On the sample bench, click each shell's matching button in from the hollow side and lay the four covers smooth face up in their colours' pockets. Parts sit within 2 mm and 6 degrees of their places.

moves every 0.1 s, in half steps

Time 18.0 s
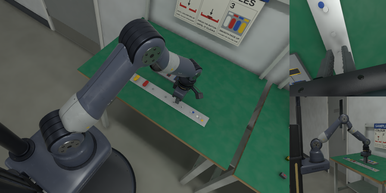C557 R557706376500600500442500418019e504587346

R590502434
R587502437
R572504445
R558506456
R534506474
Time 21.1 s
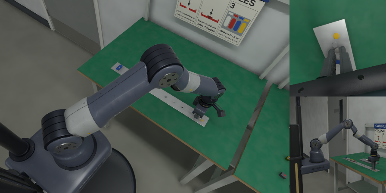C557 R578712362500600500442500418011e517599338

R475472517
R454468532
R429468549
R410474560
R403478567
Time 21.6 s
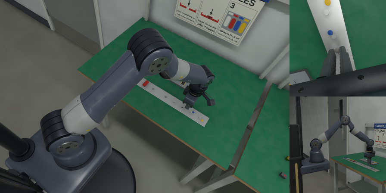C557 R563705372500600500442500418011e507589343

R402486569500502500500
R402492569
R401498571
R402500569
R402502569
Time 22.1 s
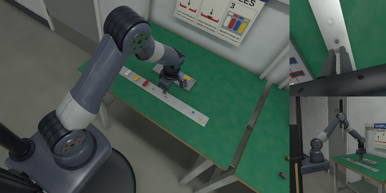C557 R536703391501600499442500419011e493582353

R400502568502502501500
R400502568
R401500571
R402500569
R403502567
